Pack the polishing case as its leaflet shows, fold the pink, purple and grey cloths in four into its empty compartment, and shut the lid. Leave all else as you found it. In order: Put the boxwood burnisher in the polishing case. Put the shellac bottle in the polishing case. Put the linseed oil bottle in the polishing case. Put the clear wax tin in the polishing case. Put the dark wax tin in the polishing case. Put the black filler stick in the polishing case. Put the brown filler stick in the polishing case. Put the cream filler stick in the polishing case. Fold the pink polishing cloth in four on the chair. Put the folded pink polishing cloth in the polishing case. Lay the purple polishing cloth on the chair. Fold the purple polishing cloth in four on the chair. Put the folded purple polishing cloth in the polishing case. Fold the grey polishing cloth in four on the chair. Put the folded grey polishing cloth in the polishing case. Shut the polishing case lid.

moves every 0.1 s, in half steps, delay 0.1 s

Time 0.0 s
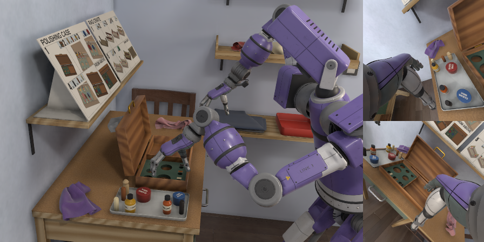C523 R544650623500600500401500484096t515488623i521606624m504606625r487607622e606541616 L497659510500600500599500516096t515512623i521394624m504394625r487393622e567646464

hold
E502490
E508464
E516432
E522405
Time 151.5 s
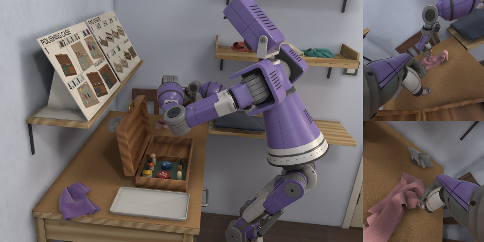C523 R496699722498600500401498510000t516540623i518555624m507545562r490543556e593659702 L492670664500600500510500401035t515478625i524428626m506428625r490460566e502638568

R502484503500496500500
R506480508499490503500
R509478513499484503500
R510476515501482504500
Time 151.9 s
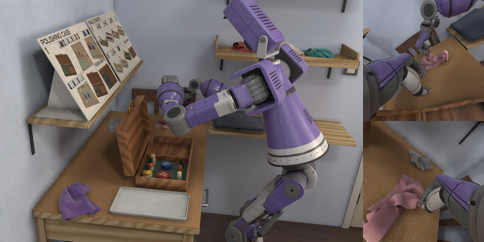C523 R498695724496600500400496503000t516540623i518555624m507545562r490543556e594657704 L492670664500600500510500401035t515478625i524428626m506428625r490460566e502638568

R510476515499480506500
R511478516499480506500
R510480515499482506500
R508484512499486503500
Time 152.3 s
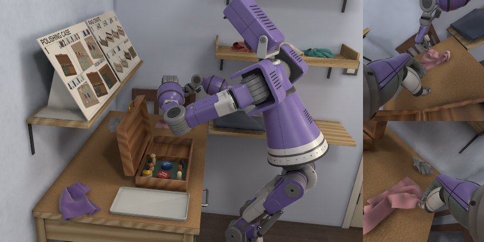C523 R500690727492600499401492488000t516540623i518555624m507545562r490543556e596654707 L492670664500600500510500401035t515478625i524428626m506428625r490460566e502639568

R505490507499492503500
R502494503498496501500
hold
hold
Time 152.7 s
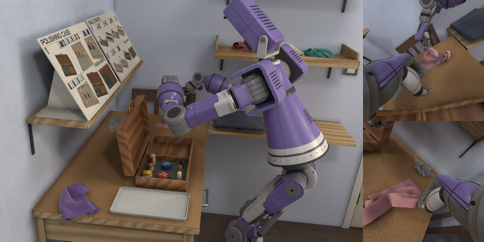C523 R501689728491600498402491484000t516540623i518555624m507545562r490543556e596653708 L492670664500600500511500401035t515478625i524428626m506428625r490460566e502638568

hold
hold
hold
R501500502
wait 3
R502500499 L502500499
R505500497 L505500497 B502500500
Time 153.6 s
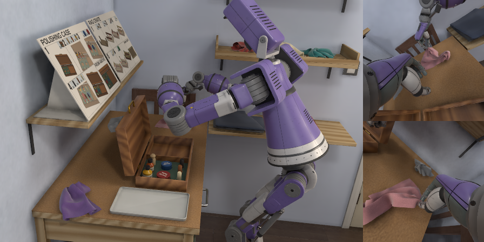C523 R501689728492600498402491484000t516540623i518555624m507545562r490543556e596653708 L492670664500600500510500401035t515478625i524428626m506428625r490460566e502639568

R509500496 L508500494 B505500500
R513502494 L513500494 B508500501
R516502491 L514502493 B510499501
R519500489 L519502489 B512499501
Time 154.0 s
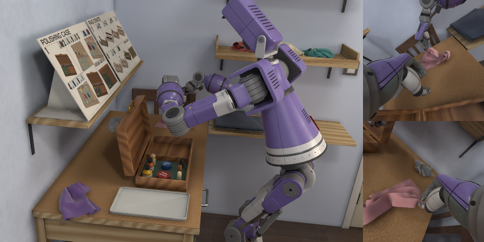C523 R501689728491600498402491484000t516540623i518555624m507545562r490543556e597655710 L492670664500600500511500401035t515478625i524428626m506428625r490460566e500639568

R524500489 L524500489 B513499500
R525500487 L525500487 B514500501
R526500485 L526500485 B515500501
R526500485 L526500485 B515499501
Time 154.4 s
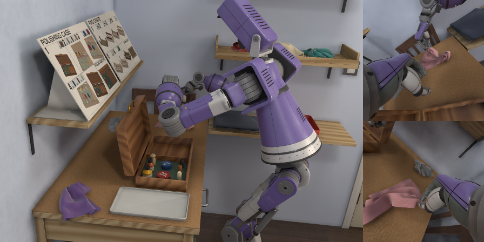C523 R501689728491600498402491484000t516540623i518555624m507545562r490543556e597657713 L492670664500600500511500401035t515478625i524428626m506428625r490460566e495640567

R525502487 L523500487 B514499501
R525502488500500500500 L524500489 B513499501
R521500488 L521500488500502500500 B511500501
R516498492 L515500490 B509500500
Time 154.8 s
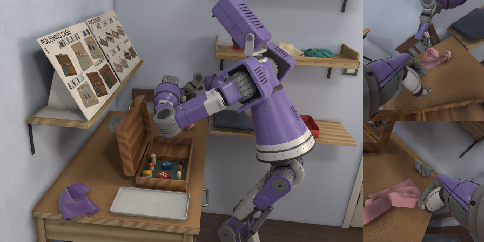C523 R501689728491600499402491484000t516540623i518555624m507545562r490543556e598658716 L492670664500600500511500401035t515478625i524428626m506428625r490460566e492641567

R512500492 L512500492 B507500500
R508500494 L509500496 B505499500
L504500499
hold
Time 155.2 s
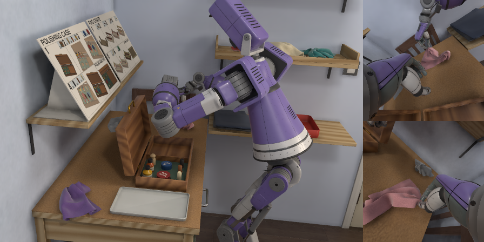C523 R500689728491600499402491484000t516540623i518555624m507545562r490543556e598658718 L491670664500600500510500401035t515478625i524428626m506428625r490460566e490641568

hold
hold
hold
hold
Lt500501500i500498500
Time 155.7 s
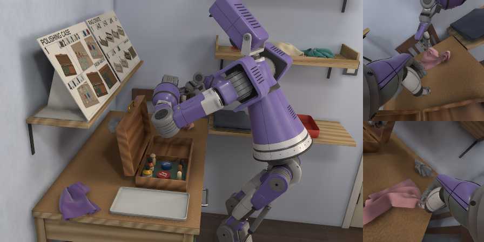C523 R501689728491600498402491484000t516540623i518555624m507545562r490543556e598658718 L492670664500600500510500401035t515478625i524428626m506428625r490460566e490641568

Lt500508501i499490502m499509494
Lt500520501i497480501m499524477
Lt500524500i496473499m500525462
Lt500524498i495477497m501515463
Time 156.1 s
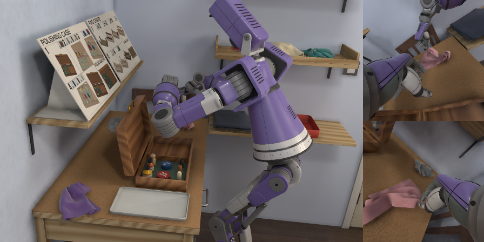C523 R501689728491600498402491484000t516540623i518555624m507545562r490543556e598658718 L492670664500600500510500401052t515496626i521407627m505452601r490460566e490641568

Li494487497m501505477
Lt500508498m501502490
Lt500503499m500501494
Lm500500496
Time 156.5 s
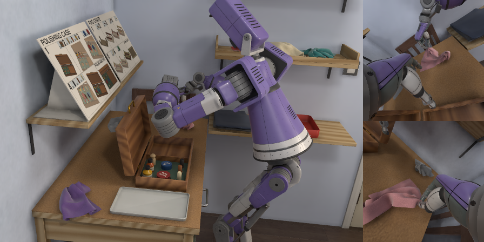C523 R501689728491600498402491484000t516540623i518555624m507545562r490543556e598658718 L492670664500600500510500401071t515511623i515395624m506457577r490460566e490641568

L499502503i500501500
L497504507
L496508515t500496501i500504501
L491512526t500497501i500502501
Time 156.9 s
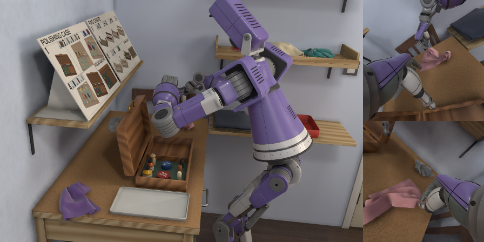C523 R501689728491600499402491484000t516540623i518555624m507545562r490543556e598658718 L491671666500600500510500401069t515511623i515397624m506456575r490460566e490642569

L488514532t500495501i500504501
L489514534
L489514534501502502500t500494500i500505500
L488516535t500495501i500505501m500500499
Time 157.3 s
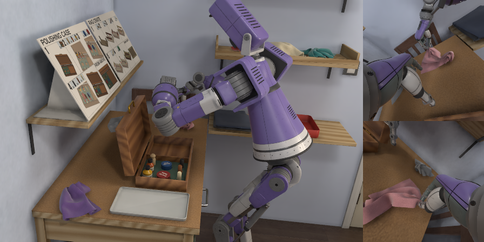C523 R501689728491600499402491484000t516540623i518555624m507545562r490543556e598658718 L489674673500600500510500400061t515505624i515402625m506456575r490460566e490643576

L488518535t500498500i500502500
L489516534i500501500
L489516534502500499500t500496500i500505500r500500499
L488516535t500499500i500502500m500500501r499500500
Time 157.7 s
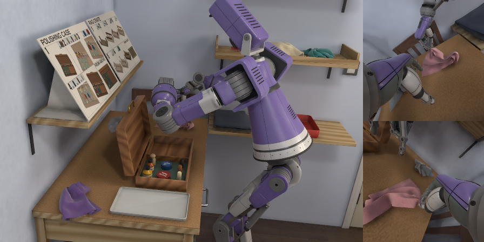C523 R501689728491600499402491484000t516540623i518555624m507545562r490543556e598658718 L486678681500600501509501400056t515502625i515406626m506456574r490460566e491644584

L488516535501502502500t500496500i500504500r500500501
L488514535t500496500i500504500r500500501
L488516535t500491500
L489516534t500496500i500504500
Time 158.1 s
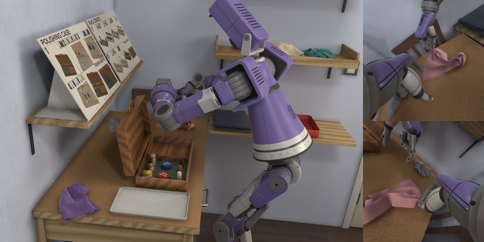C523 R501689728491600499402491484000t516540623i518555624m507545562r490543556e598658718 L484682689500600501508501400047t515496625i515411626m506456575r490460566e492644591

L489516534t500493500i500504500
L488516535t500497500i500504500
L488518535503502501500t500492500i500504500
L488518532t500497500i500504500
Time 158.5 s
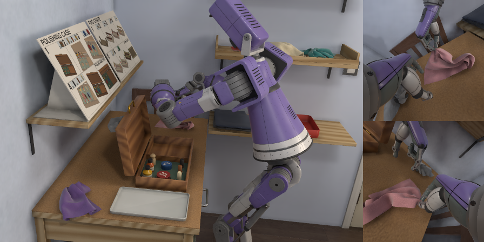C523 R501689728491600499402491484000t516540623i518555624m507545562r490543556e598658718 L481685696500600501508501400038t515490625i515416626m506456575r490460566e494644599

L488522532t500493500i500504500
L488528535t500498500i500505500
L486534536t500498500i500505500
L483538536t500497500i500505500
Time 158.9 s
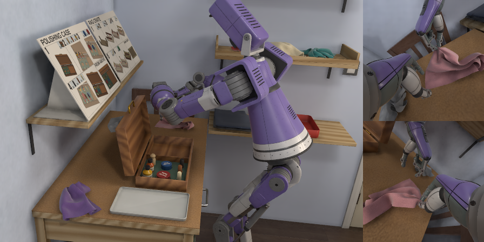C523 R501689728491600499402491484000t516540623i518555624m507545562r490543556e598658718 L479691704500600502507502400031t515485625i515422626m506456575r490460566e497644607

L484538530t500496500i500505500
L488536525t500496500
L492530517t500498499i500503499m500500499r500500499
L495520511t500493499i500508499m500500498r500500498
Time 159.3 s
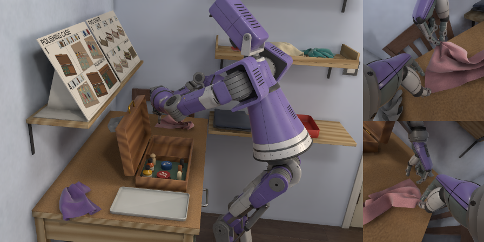C523 R501689728491600499402491484000t516540623i518555624m507545562r490543556e598658718 L476699709500600502507502400024t515481625i516427625m506456574r490460566e501643616

L498516504t500499500i500502500m500500499r500500499
L500516500t500495500i500504500m500500499
L500516500t500502500i500497500m500500501r500500501
L500514500
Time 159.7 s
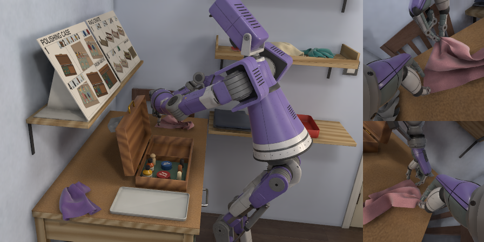C523 R501689728491600499402491484000t516540623i518555624m507545562r490543556e598658718 L476703710500600502507502400018t515477624i516430625m506457573r490460565e503644617

L500512500i499497500
L500510500
hold
hold
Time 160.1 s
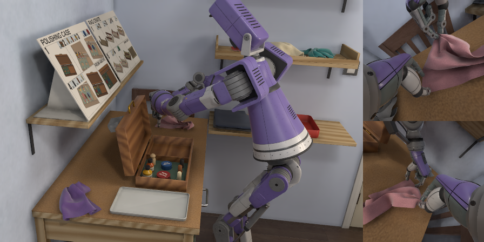C523 R501689728491600499402491484000t516540623i518555624m507545562r490543556e598658718 L476704710500600502507502400022t515479624i515428625m506457574r490460566e503644618

L502502499500502500500
L502500499500504500500
L503496501500508500500
L503494501500512500500
L503496501500512500500
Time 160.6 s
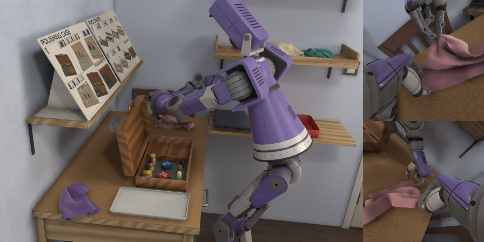C523 R501689728491600498402491484000t516540623i518555624m507545562r490543556e598658718 L476704710500600502503502400022t515479624i515428625m506457574r490460566e503644618

L503500501500510500500
L503502501500508500500
L503504501500508500500e497490507
L501504502e496488505
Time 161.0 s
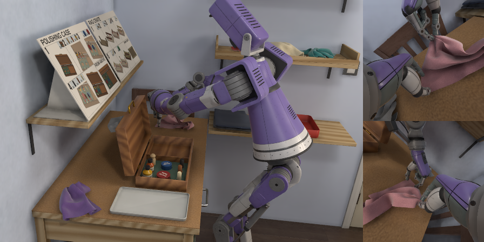C523 R501689728491600498402491484000t516540623i518555624m507545562r490543556e598658718 L477704710500600502495502400022t515479624i515428625m506457574r490460566e503642620

L500504500500502500500e498492504
Le498496501
hold
hold
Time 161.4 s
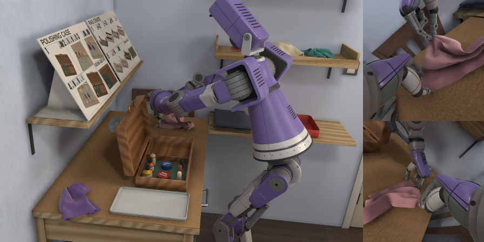C523 R501689728491600499402491484000t516540623i518555624m507545562r490543556e598658718 L477704710500600502493502400022t515479624i515428625m506457574r490460566e503641620

hold
Lt500497500i500502500
Lt501491499i501508499m500500498r500500498
Lt501485497i502514497m500500497r500500497
Lm500500497r500500497
Lt500505501i499495501m500500502r500500502
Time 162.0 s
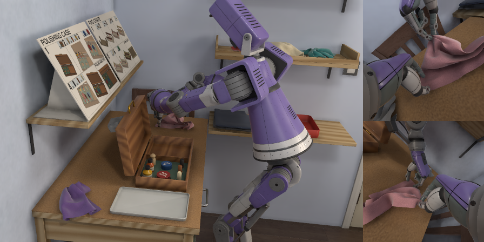C523 R501689728491600498402491484000t516540623i518555624m507545562r490543556e598658718 L477705710500600502493502400007t516469622i516438623m506457571r490460564e503641620

Lt499510503m500500502
Lt500505502i499496502m500500503
Lt500495499i500507499m500500499r500500499
Lt500502500i499500500m500500501r500500501
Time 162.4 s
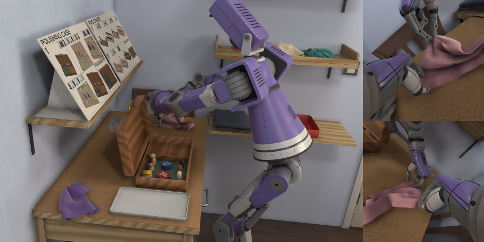C523 R501689728491600498402491484000t516540623i518555624m507545562r490543556e598658718 L477704710500600502493502400013t515472624i515433625m506457574r490460566e503641620

L500502500t500503501r500500501
Lt500500501i500500501r500500501
Lt500493499i501508499m500500498r500500498
Lt501487496i502514496m500500497r500500497
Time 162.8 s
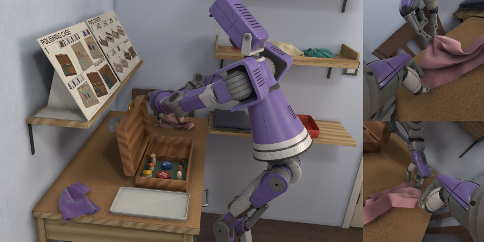C523 R501689728491600498402491484000t516540623i518555624m507545562r490543556e598658718 L477704710500600502494502400011t515471624i515434625m506457574r490460566e503641620

Lt501487497m500500497r500500497
Lt501490497i501508497m500500497r500500497
Lm500500497r500500497
Lt500496499i500504499m500500497r500500497
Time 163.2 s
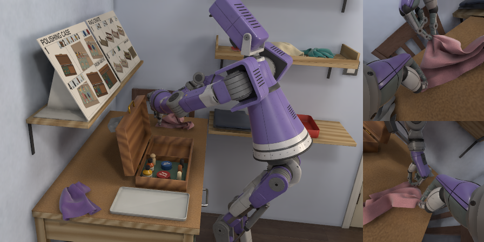C523 R501689728491600498402491484000t516540623i518555624m507545562r490543556e598658718 L477705710500600502494502400000t516459621i517447621m507457570r490460562e503641620

Lt500496499i500505499m500500497r500500497
Li501505499m500500497r500499497
Lt501494499i501506499m500500497r500499497
Lt501493498i501506498m500500497
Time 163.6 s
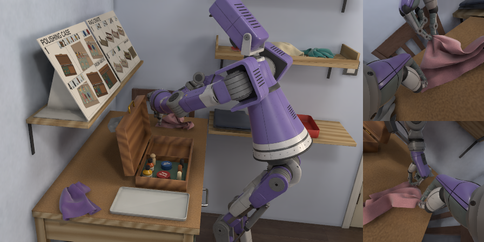C523 R501689728491600498402491484000t516540623i518555624m507545562r490543556e598658718 L477705710500600502494502400000t516459621i517448622m507457566r490459558e503641620

Li501507498m500499498r500499498
Lt501492497m500499498
Lr500499499
Li501508497m500499499
Lr500499500
hold
Lt501491497
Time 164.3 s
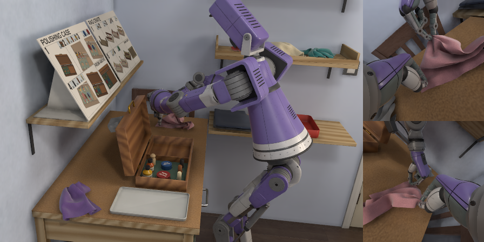C523 R501689728491600498402491484000t516540623i518555624m507545562r490543556e598658718 L477705710500600502494502400000t516458622i517448624m507455563r490457556e503641620

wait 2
Li502509497
hold
L501500502t501491497
Lt501490497i501509496
hold
Li501510496
Lt501489496
hold
L500498500
L500494500
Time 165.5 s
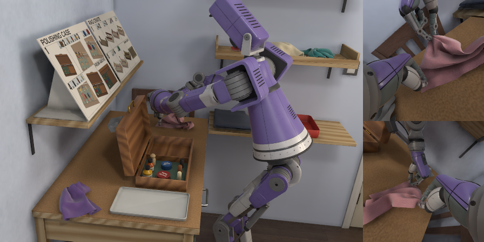C523 R501689728491600498402491484000t516540623i518555624m507545562r490543556e598658718 L477705710500600502494502400000t515458623i517448624m507455563r490457556e503641620

L499490498t501493498i501507498m500500502r500501502
L499488496t500502500i500498500m500501506r500503506
L499490498t500507501i499493501m500503508r500501507
L499496498t500506501m499501508r500501506
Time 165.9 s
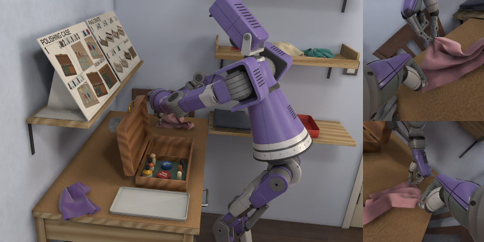C523 R501689728491600498402491484000t516540623i518555624m507545562r490543556e598658718 L477703710500600502494502400000t515460623i517447624m507456567r490459560e502641619

L500498500502500499500t500508501i499492501r500501505
Lt500505501i499496501m500500502
Lt500507500i499493500m500500502
L500500500503500501500t500503500i499497500
